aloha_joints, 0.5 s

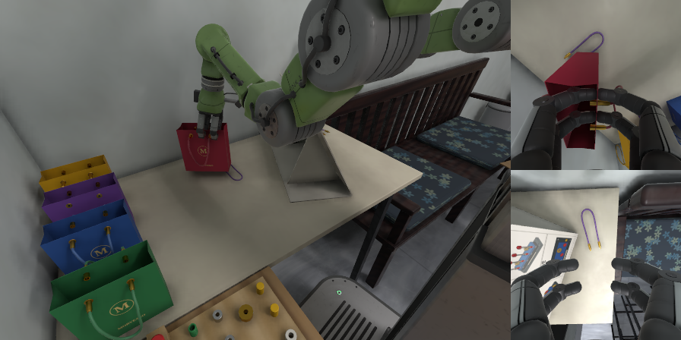R joints 25 -7 69 34 140 119 -145, 492 -392 158, 0 0 -100, -19 -98 0, 42, tips 18 -30 131, 18 28 130, -18 29 130, -18 -29 130. L joints -11 17 11 82 124 131 94, 565 141 155, 12 12 -99, -69 72 0, 0, tips 19 7 130, 18 -6 130, -18 -6 131, -18 7 131. Torso joints 820. Base. Camera -17 477 509, 60 -54 -59, -67 -74 -2
[-0.189, 0.295, 0.199, 1.423, 2.163, 2.285, 1.646, 0.00, 0.019, 0.007, 0.130, 0.018, -0.006, 0.130, -0.018, -0.006, 0.131, -0.018, 0.007, 0.131, 0.444, -0.116, 1.200, 0.599, 2.440, 2.078, -2.529, 0.33, 0.018, -0.030, 0.131, 0.018, 0.028, 0.130, -0.018, 0.029, 0.130, -0.018, -0.029, 0.130, 0.820, 0.000, 0.000, 0.000]

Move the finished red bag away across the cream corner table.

[-0.065, 0.618, 0.035, 1.091, 2.238, 2.122, 2.215, 0.00, 0.019, 0.000, 0.125, 0.018, 0.009, 0.121, -0.018, 0.008, 0.122, -0.018, -0.008, 0.122, 0.459, -0.032, 1.045, 0.573, 2.539, 1.937, -2.510, 0.34, 0.018, -0.029, 0.130, 0.018, 0.029, 0.131, -0.018, 0.030, 0.130, -0.018, -0.030, 0.130, 0.820, 0.000, 0.000, 0.000]
